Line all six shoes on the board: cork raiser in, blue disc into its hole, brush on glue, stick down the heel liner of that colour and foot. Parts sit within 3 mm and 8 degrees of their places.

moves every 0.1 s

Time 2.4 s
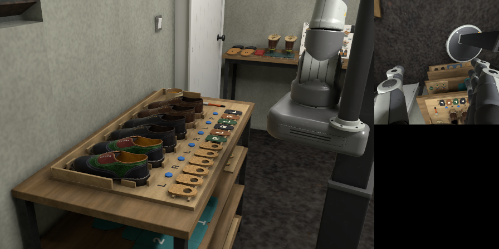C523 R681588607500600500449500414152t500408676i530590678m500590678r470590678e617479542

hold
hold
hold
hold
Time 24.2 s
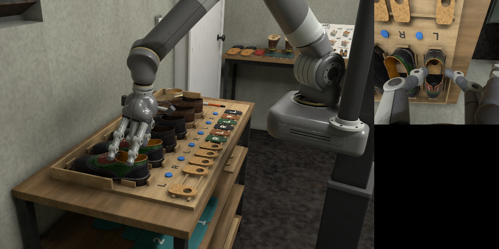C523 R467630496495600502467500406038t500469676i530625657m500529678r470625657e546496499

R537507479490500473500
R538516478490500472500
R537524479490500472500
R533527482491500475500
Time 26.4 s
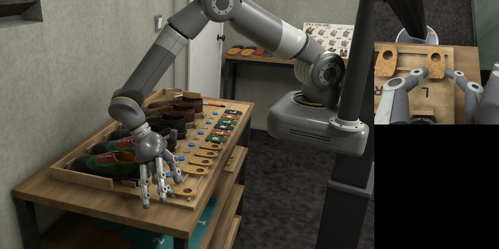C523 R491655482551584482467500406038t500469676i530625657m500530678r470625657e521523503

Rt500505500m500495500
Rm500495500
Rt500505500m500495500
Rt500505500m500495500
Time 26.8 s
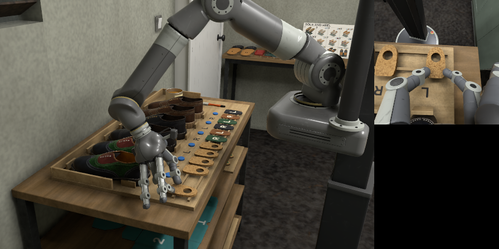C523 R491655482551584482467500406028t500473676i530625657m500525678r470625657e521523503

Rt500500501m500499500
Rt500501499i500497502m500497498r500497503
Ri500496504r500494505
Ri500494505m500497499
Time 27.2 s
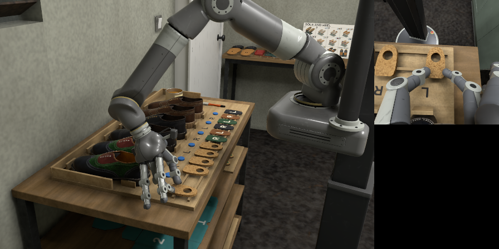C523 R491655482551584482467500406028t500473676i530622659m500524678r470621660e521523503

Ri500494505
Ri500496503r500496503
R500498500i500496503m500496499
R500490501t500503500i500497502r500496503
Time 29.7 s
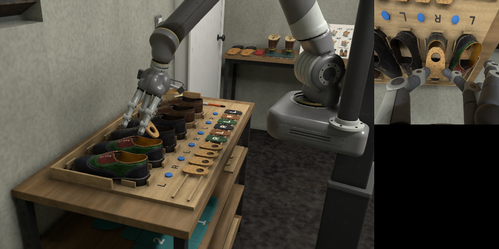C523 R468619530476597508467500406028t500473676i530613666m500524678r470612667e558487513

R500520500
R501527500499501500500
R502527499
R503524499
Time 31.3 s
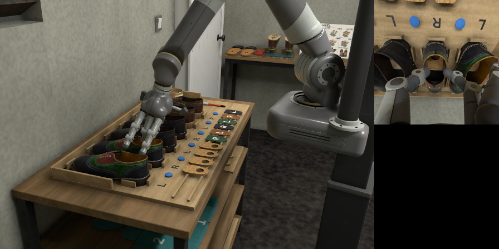C523 R470637529476597508466499406032t500471676i530624658m500527678r470624658e547493513

Rr500502498
hold
hold
Rr500502498
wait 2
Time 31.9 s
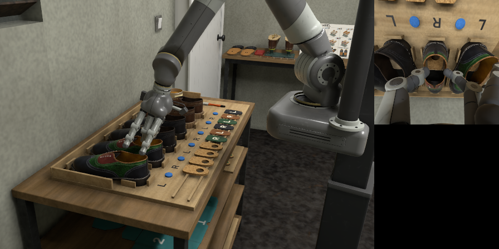C523 R470637529476597508466499406033t500471676i530625657m500527678r470623659e547493513

R501489500e508495496
R504479499499500498500t500497500m500502500e514491496
R513480493497500491500e511493501
R523489489494499483500t500498500m500502500e501499505
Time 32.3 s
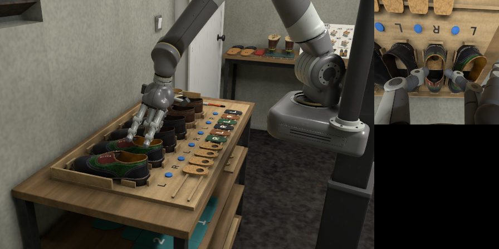C523 R474630527485599505466499406037t500469676i530625657m500529678r470623659e552490513

R530499485492499476500
R536507482491500472500
R538516481490500471500
R537523482490500471500
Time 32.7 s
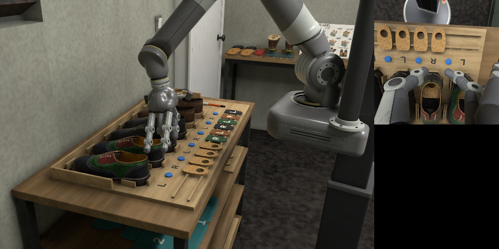C523 R491634519524597491467500406038t500468676i530625657m500529678r470623659e544495515

R532527484491499474500
R527526487493499479500
R520519491495500485500
R512511495497500491500
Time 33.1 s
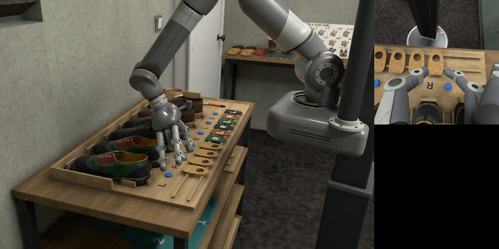C523 R501643514549585483467500405038t500468676i530625657m500529678r470623659e531508517

R505505498498500496500
hold
hold
hold
hold
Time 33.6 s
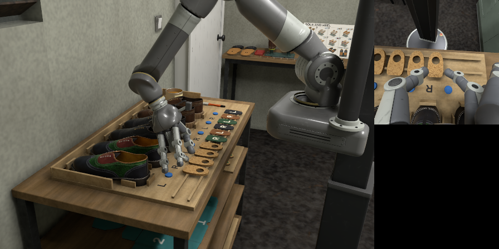C523 R502644514551584482468500405038t500468676i530625657m500529678r470623659e529510518

R501510500
R501520499501501499500
R500522499
R499518500e492511497
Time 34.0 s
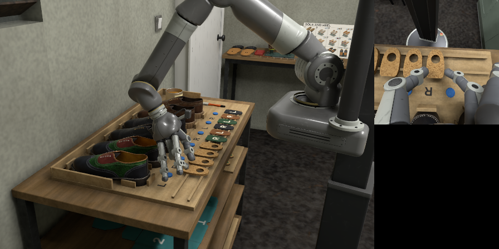C523 R502652513552584482467501406038t500468676i530625657m500529678r470623659e526514518

R500512501e495507498
R501507500e497504499
R500504500
hold
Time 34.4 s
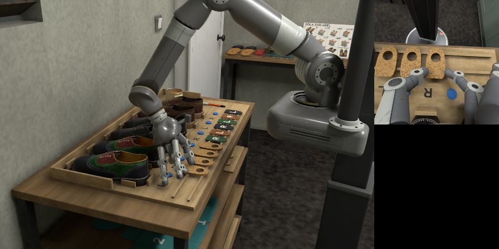C523 R502655514552584482467501406038t500469676i530625657m500529678r470623659e524517517

R500500500
Rt500505500m500496500r500502498
Rt500506500m500495500
Rm500495500
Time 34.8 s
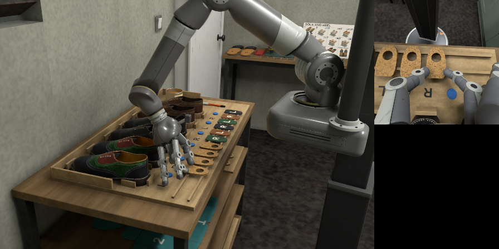C523 R502655513552584482467501406031t500472676i530625657m500526678r470622660e524517517

Rt500506500m500495500
Rt500506500m500499500
Rt500501500m500499500
Rt500502499i500497502m500496499r500501499
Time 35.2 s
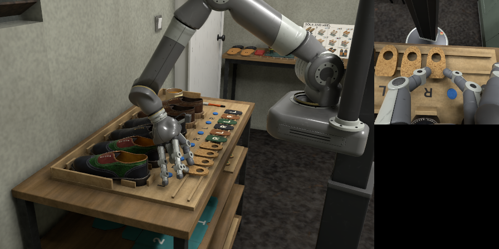C523 R502655514552584482467501406028t500475677i530625657m500526679r470622660e524516517

Ri500496504r500499500
Ri500494505
Ri500494505r500500499
hold
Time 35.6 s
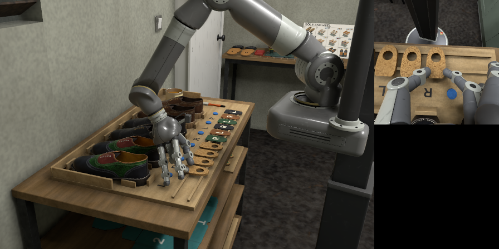C523 R502655513552584482467501406028t500474676i530618662m500525679r470616665e524517517

R500499500t500503499i500496503m500495499r500503497
R500491501500500501500i500497502m500495498
R499481503500500502500i500497502r500503497
R496476509501500505500i500497502
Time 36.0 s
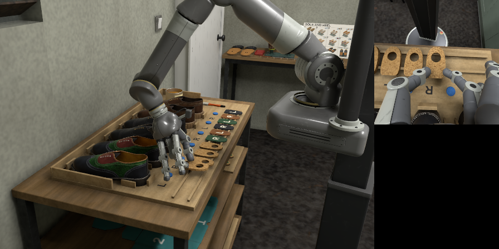C523 R502649514550585483467500406028t500474676i530614665m500525678r470613667e526513517

R492475517503500508500r500504497
R487473527505500513500
R483471534506500517500
R482469538506500519500
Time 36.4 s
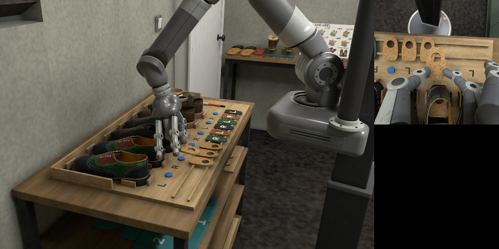C523 R495637527530595489467500406028t500474676i530613666m500525678r470616665e538501519

R481469539507500519500
R481469538507500519500e535474501
R481470538507500519500
R482471538507500519500
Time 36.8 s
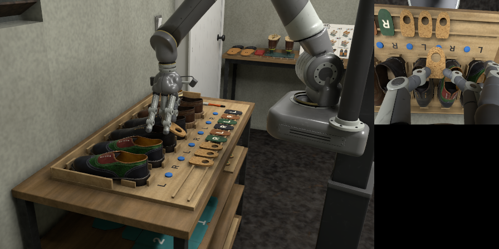C523 R486624544501600499467500406028t500474676i530613666m500525678r470616665e553489521

R483475537507500519500
R485484531506500516500
R488493524505500513500
R491500517504500509500
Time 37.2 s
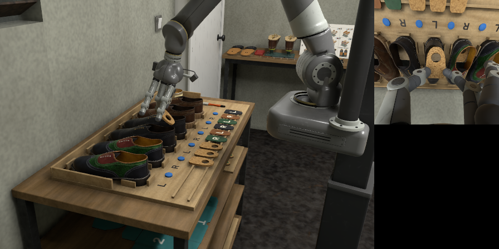C523 R480618557479598507466500406028t500474676i530613666m500525678r470616665e562485524

R495504511503500506500
R498503504
R500501501
R500500500
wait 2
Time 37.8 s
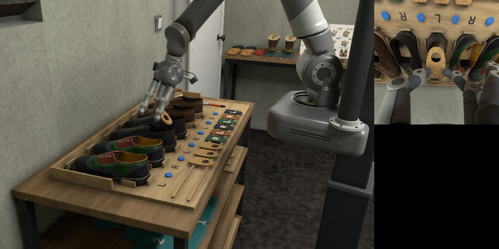C523 R479619559476597509466500406028t500474676i530613666m500525678r470616665e562485525

R500509501499500501500
R500519501499501503500
R501526501
R503528500
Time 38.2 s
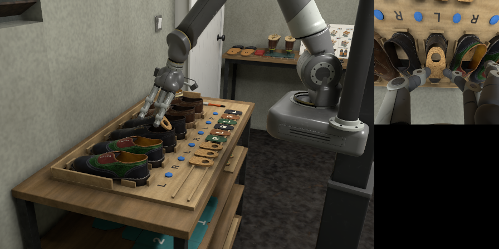C523 R479626560474596508465499406028t500474676i530613666m500525678r470616665e558487527

R504525499499500501500
R504519499
R503513499
R502509499
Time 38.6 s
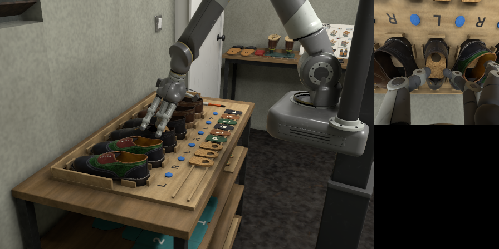C523 R480635559473596508465498406028t500474676i530613666m500525678r470616665e554490531

R502507499
R502504500
hold
R500500500i500499501
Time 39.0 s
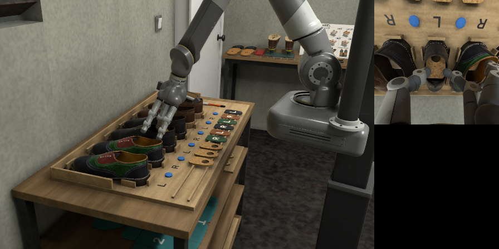C523 R481637559473596508466498406028t500474676i530613666m500525678r470616665e553490532

Rt500502499i500502499m500497499r500504497
Rt500499499i500508494m500500499r500505496
Rt500497500i500511491m500502500r500508493
Rt500496500
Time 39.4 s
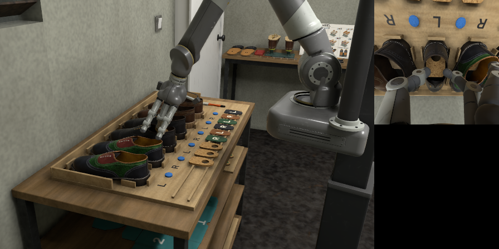C523 R481637559473596508465498406029t500473676i530621660m500526678r470621660e553491532

hold
Rr500504496
Rt500497500i500501499
Rt500497500
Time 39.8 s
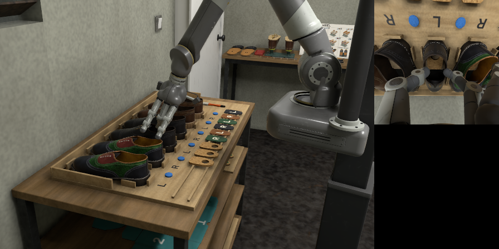C523 R481637559473596508465498406033t500471676i530624657m500527678r470622659e553490532

Rr500504496
hold
Rt500500501
Rt500501500
hold
Rt500501500
R500498500
R501489499500500499500t500501500
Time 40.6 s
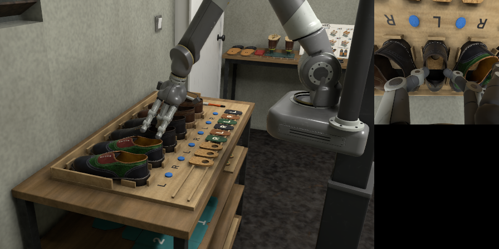C523 R481637559473596508465498406034t500470676i530624657m500527678r470622660e553490531

R503480497499500497500t500498500m500503500
R511481487497500490500
R519490478494500482500m500502500e498500483
R525500470492499476500e485507486
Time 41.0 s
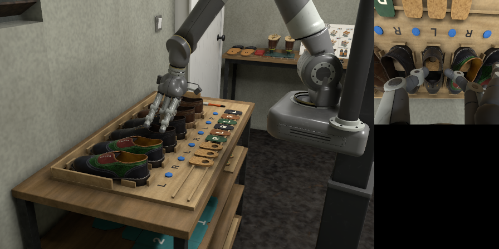C523 R484630555483598504465498406037t500469676i530624657m500529678r470622660e556488526

R529507466491499471500e475514491
R531515464490499470500e465523495
R530523465490499471500
R527527469492499474500
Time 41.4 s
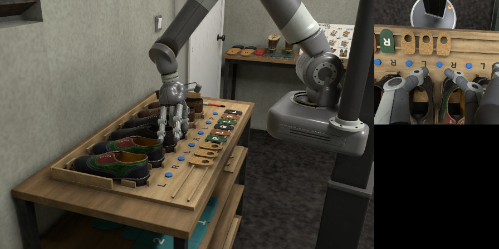C523 R499636538528596489466499406038t500468676i530624657m500529678r470622660e543496523

R524526474493499477500
R517519481495500484500
R510512489497500490500
R505506495498500495500
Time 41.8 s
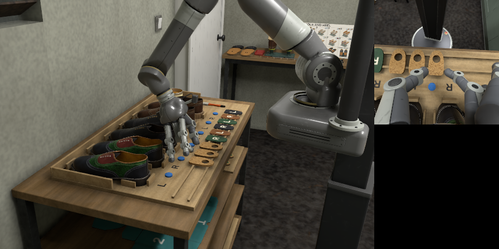C523 R507644530551585483467501406038t500468676i530624657m500529678r470622660e531508523

hold
hold
R501499500
hold
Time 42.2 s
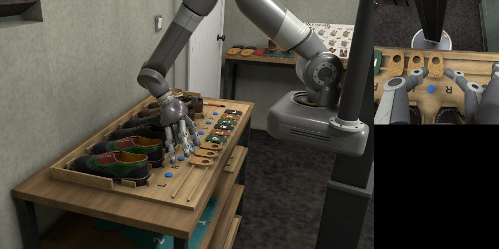C523 R508644529552584482467500406038t500468676i530624657m500529678r470622660e530508523

hold
hold
R500510500
R500520500
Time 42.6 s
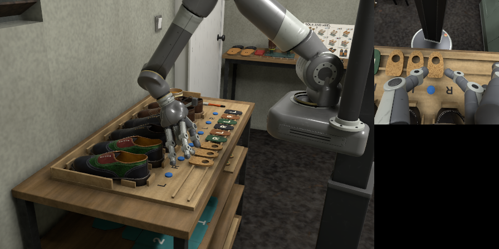C523 R508647529552584482467500406038t500468676i530624657m500529678r470622660e529509524

R500521500
R500517500
R500512500
R500508500
